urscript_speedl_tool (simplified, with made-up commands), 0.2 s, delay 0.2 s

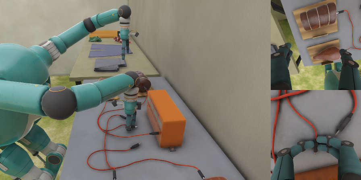R -11 517 658, 0 100 -1, 15 1 99, 5, tips 0 -12 129, 12 9 130, -12 10 130. L -57 288 1070, 0 100 0, -6 0 -100, 126, tips 0 75 145, 12 -74 147, -12 -74 147. Base. Camera 517, 1 45 90, 100 -3 0

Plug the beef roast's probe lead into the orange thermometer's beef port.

right: speedl(in_tool([-0.031, -0.036, -0.120, -0.02, 0.00, -0.29]), a=5)
right: rq_move(255)
right: set_thumb([0.000, 0.000, 0.000])
right: set_index([0.000, 0.000, 0.000])
right: set_middle([0.000, 0.000, 0.000])
left: speedl(in_tool([0.000, 0.000, 0.000, 0.00, 0.00, 0.00]), a=5)
left: rq_move(0)
left: set_thumb([0.000, 0.000, 0.000])
left: set_index([0.000, 0.000, 0.000])
left: set_middle([0.000, 0.000, 0.000])
set_base([0.000, 0.000, 0.00])
